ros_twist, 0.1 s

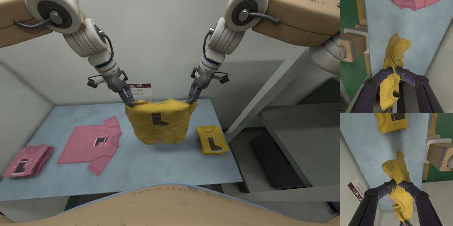R 428 -83 476, 3 24 -97, -99 11 0, 0, tips 0 -6 147, 0 10 148. L 411 154 477, 5 -20 -98, 97 24 0, 0, tips 0 6 146, 0 -11 148. Base. Head 0 52. Camera 92 1 814, 61 0 -79, 0 -100 0

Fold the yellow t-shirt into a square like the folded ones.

right_twist: {linear: {x: 0.000, y: 0.000, z: 0.000}, angular: {x: 0.00, y: 0.00, z: 0.00}}
right_gripper: {position: 0.000}
right_thumb: {thumb_x: 0.000, thumb_y: 0.000, thumb_z: 0.000}
right_index: {index_x: 0.000, index_y: 0.000, index_z: 0.000}
left_twist: {linear: {x: 0.000, y: 0.000, z: 0.000}, angular: {x: 0.00, y: 0.00, z: 0.00}}
left_gripper: {position: 0.000}
left_thumb: {thumb_x: 0.000, thumb_y: 0.000, thumb_z: 0.000}
left_index: {index_x: 0.000, index_y: 0.000, index_z: 0.000}
cmd_vel: {linear: {x: 0.000, y: 0.000}, angular: {z: 0.00}}
head: {pan: 0.00, tilt: 0.00}
